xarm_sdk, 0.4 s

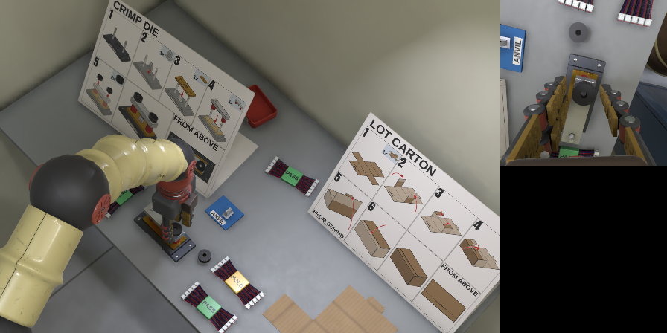R 596 -109 870, 0 0 -100, -97 24 0, 42. Base. Camera -167 -394 2489, 51 9 -86, 27 -96 6
arm.set_servo_cartesian([595.5, -108.7, 870.4, 179.8, 0.2, -103.6])
arm.set_gripper_position(267)
base.move(0.0, 0.0, 0.0)

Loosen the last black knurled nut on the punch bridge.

arm.set_servo_cartesian([595.4, -109.0, 868.9, 179.8, 0.1, -103.5])
arm.set_gripper_position(100)
